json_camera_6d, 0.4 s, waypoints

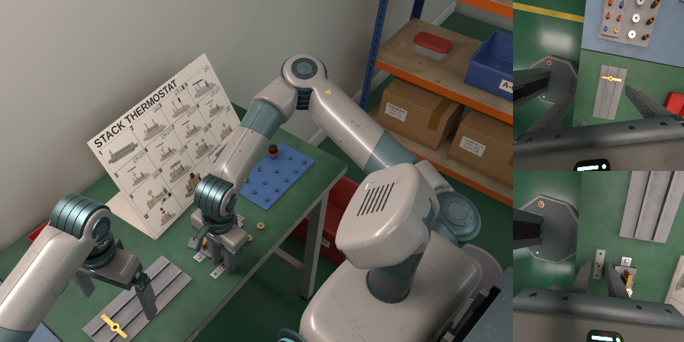R -80 224 1164, 1 67 74, -77 -46 43, 33. L -264 249 930, 1 67 74, -94 -25 24, 128. Base. Camera 1026, -1 -67 -74
{"right": {"position": [-0.080, 0.224, 1.164], "rotation": [-0.633, 0.579, -0.513, -0.774, -0.464, 0.431], "gripper": 0.033}, "left": {"position": [-0.264, 0.249, 0.930], "rotation": [-0.349, 0.699, -0.625, -0.937, -0.251, 0.243], "gripper": 0.128}, "base": [0.000, 0.000, 0.000]}

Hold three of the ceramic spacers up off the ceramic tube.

{"right": {"position": [-0.084, 0.180, 1.126], "rotation": [-0.633, 0.579, -0.513, -0.774, -0.464, 0.432], "gripper": 0.033}, "left": {"position": [-0.264, 0.249, 0.930], "rotation": [-0.349, 0.699, -0.625, -0.937, -0.251, 0.243], "gripper": 0.128}, "base": [0.000, 0.000, 0.000]}
